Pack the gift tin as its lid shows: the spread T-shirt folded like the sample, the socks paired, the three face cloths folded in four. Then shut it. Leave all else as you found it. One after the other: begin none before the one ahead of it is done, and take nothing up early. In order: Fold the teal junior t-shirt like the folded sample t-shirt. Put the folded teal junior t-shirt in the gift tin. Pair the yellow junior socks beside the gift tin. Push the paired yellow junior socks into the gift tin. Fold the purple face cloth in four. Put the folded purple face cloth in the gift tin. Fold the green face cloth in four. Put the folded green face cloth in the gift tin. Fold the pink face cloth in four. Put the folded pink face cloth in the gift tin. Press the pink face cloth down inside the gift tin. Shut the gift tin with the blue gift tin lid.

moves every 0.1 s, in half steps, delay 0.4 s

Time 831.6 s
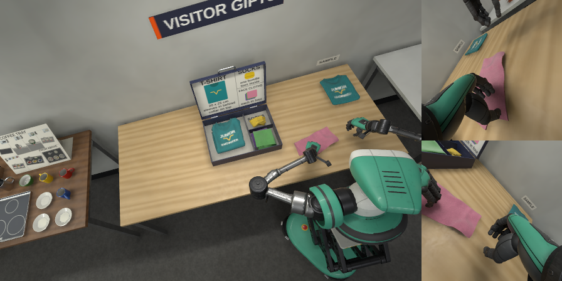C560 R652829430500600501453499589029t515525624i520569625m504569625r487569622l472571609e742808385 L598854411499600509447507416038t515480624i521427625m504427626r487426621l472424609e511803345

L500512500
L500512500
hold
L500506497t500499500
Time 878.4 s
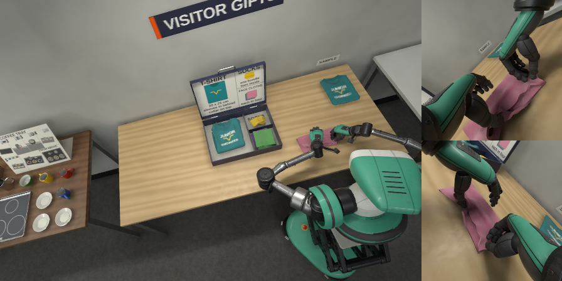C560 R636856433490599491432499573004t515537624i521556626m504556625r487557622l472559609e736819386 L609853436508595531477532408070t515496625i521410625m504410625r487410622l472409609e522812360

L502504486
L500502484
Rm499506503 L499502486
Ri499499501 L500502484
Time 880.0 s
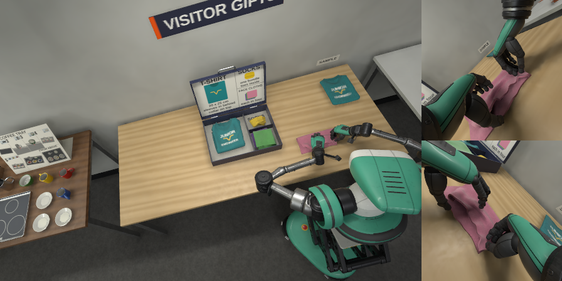C560 R636856433490599491432499573004t515537624i521556625m504556625r488557621l472559609e736819386 L609854425508595531477532408070t515495625i521410625m504410625r487410622l472409609e519813356

Lt500499500i500503500m500503500r500502500l500503501
Ri500500501 L498492499t500493500i500508500m500508500r500508500l500508501
L497484497t500489500i500512500m500512500r500512500l500512500
Rt501500501 L495476496t500490500i500510500m500510500r500510500
L494474495t500497500i500505500m500505500l500503499
L491476495497504503500t500497500i500502500m500502500
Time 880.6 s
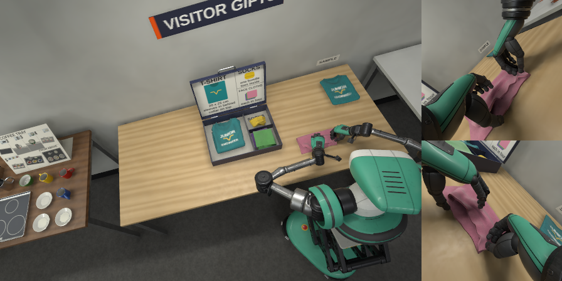C560 R636856433490599491432499573004t515537624i521556625m504556625r488557622l472559609e736819386 L609853425508595531477532408065t515494625i521414625m504414625r488413622l472413610e519812356

L488480498495508503500t500499500i500502500
Rt500499500 L487482500492512504500t500491498i500506499m500503499
L486484498492512504500t500499500i500501500m500501500
Ri500501499 L484486500492512504500i500498500
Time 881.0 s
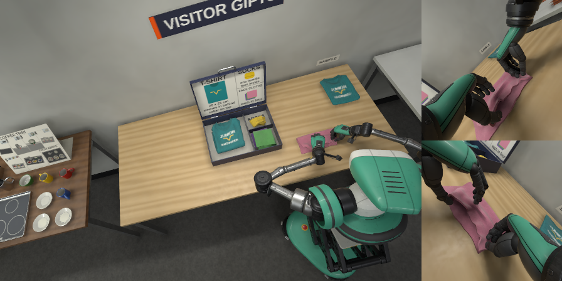C560 R636856433490599491432499573004t515538625i521556626m504556625r488557622l472559609e736819386 L608848424508595531475532408047t516485625i521423625m504423625r488423622l472421609e518810355

L486486501492512504500m500499501
Rm499506503 L484488500492512504500m500499500
L484488500492512504500
Rr500501500 L483490502492512504500
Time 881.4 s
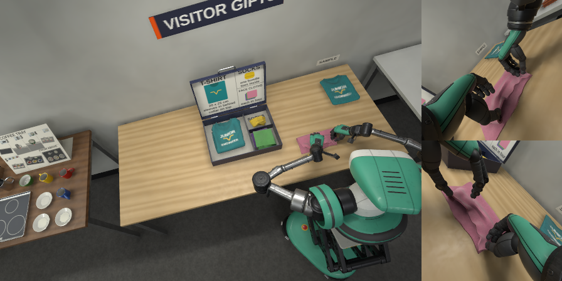C560 R636856433490599491432499573004t515538625i521556626m504556625r488557622l472559609e736819386 L605845423508597525467526409042t515482624i521425625m504424625r488423622l472421609e515805352

Ri500500501 L483492502492514504500
L480494502492514504500
L480494502492512504500e494480492
L482498503492510504500
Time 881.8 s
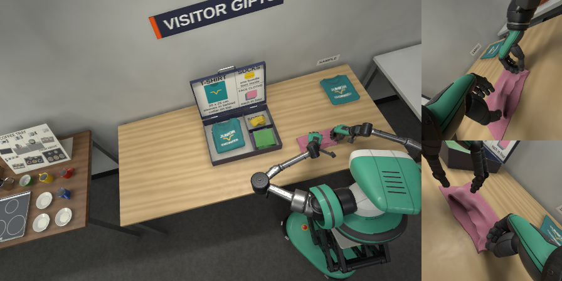C560 R636856433490599491432499573004t515538625i521557625m504556625r488557622l472559609e736819386 L601842423507598518458519411044t515483625i521424625m504424625r488423622l472421609e513801350

Rt501498500 L486498504493508502500
L487498503494506501500
Rm500507503r499500501 L492498501496504502500
L496500502
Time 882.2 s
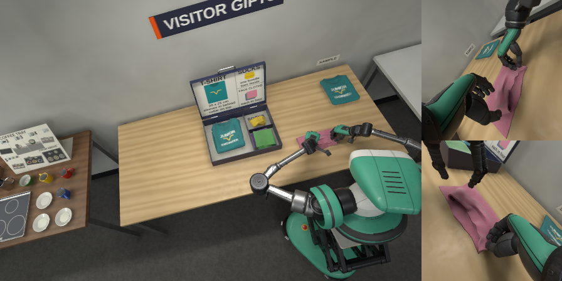C560 R636856433490599491432499573004t515538625i521556626m504556625r488557621l472559609e736820387 L597841423506599512450513415044t515483625i521424625m504424625r488423622l472421609e512798348

hold
hold
hold
Rr501500500 L500502500t500503500i500497500m500497500r500497500l500497500
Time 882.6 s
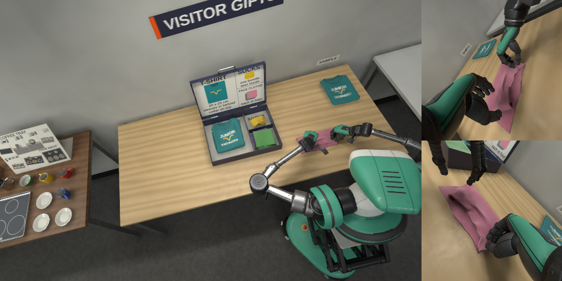C560 R636856433490599491432499573004t515537624i521556626m504556625r487557622l472559609e736820387 L596841423505599509447510416044t515483625i521424625m504424625r488423622l472421609e512797348

L500506500497502500500
L500510500495502503500
Rr500500499 L503512500493500505500
Rt500499500 L504514498493500505500
L503516500493502505500
L503518500492502504500
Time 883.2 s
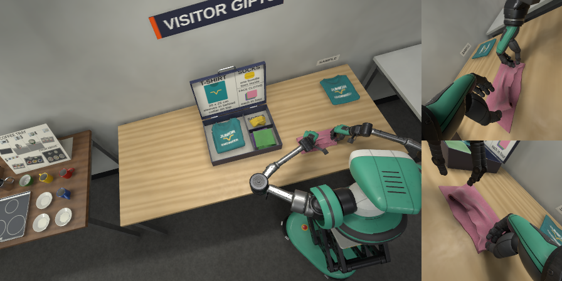C560 R636856433490599491432499573004t515537624i521556626m504556625r488557622l472559609e736820387 L596842423505600508446509416049t515485625i521421625m504421625r488420622l472418609e512798349

Rt500499501 L503518500492500504500
L503520500492500506500
Ri500500499 L502520501492502506500
Rr500501501 L502520501
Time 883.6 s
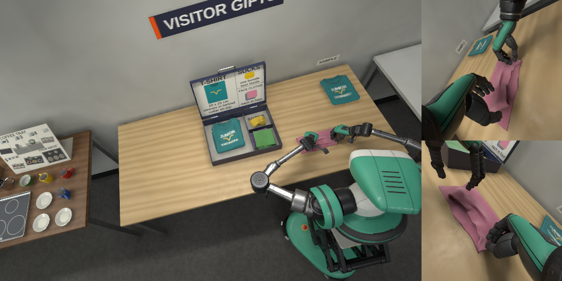C560 R636856433490599491432499573004t515537624i521556626m504556625r488557621l472559609e736820387 L596845422501600503446503416050t515486625i521421625m504421625r488420622l472418609e513798351

Rt500499500m500507502 L503522500496500502500
L502522501
L502522501
L502520501
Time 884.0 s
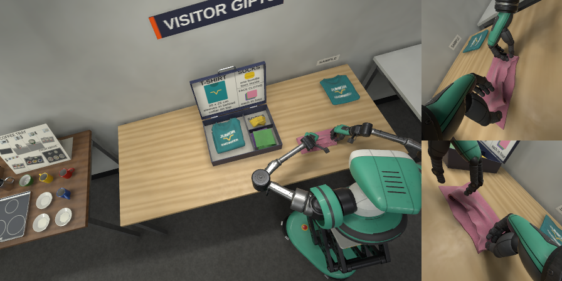C560 R636856433490599491432499573004t515537625i521556625m504556625r488557621l472559609e736820387 L596849422498600497445496417050t515486625i521421625m504421625r488420622l472418609e515799354

Rm499507503 L500518500
L500514500
Ri500499501 L500510500
Rr500499500
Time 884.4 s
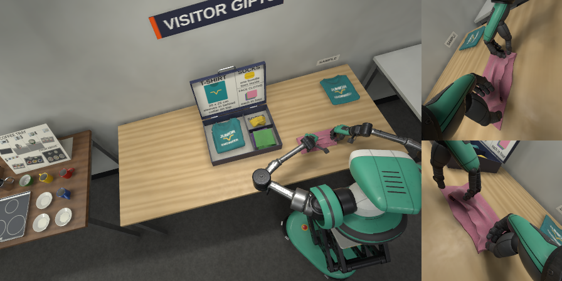C560 R636857433490599491432500573004t515537624i521557625m504557625r488557622l472559609e736820387 L597854422497600495445495417050t515486625i521421625m504421625r488420622l472418609e516801355

Rm500506504
hold
hold
L502502504t500496499i500503500m500502500r500503500l500504500
